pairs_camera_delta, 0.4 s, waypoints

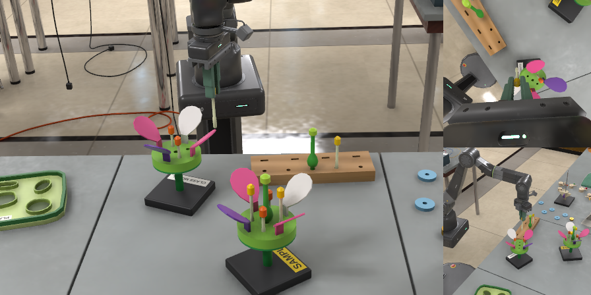R -20 -125 1457, 5 87 50, -43 47 -77, 13. Camera 878, -6 -87 -50

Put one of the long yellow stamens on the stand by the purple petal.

position x=-97 y=+4 z=-27 rotation rx=+0.0 ry=-0.8 rz=-0.2 grip=-2
